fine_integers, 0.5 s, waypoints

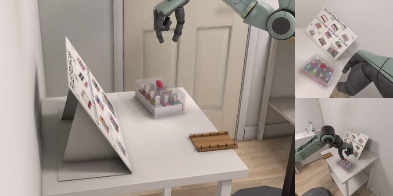R 462 -198 224, 0 0 -100, 99 15 0, 19, tips 19 30 149, 20 83 150, 8 52 89, -13 49 80. Base. Camera 865 1152 632, -22 -88 -42, -97 23 2
46157,-19807,22382,20437,23835,54,1883,1917,2974,14889,1980,8310,15002,809,5224,8931,-1345,4866,7989,0,0,0

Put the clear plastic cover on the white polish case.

done
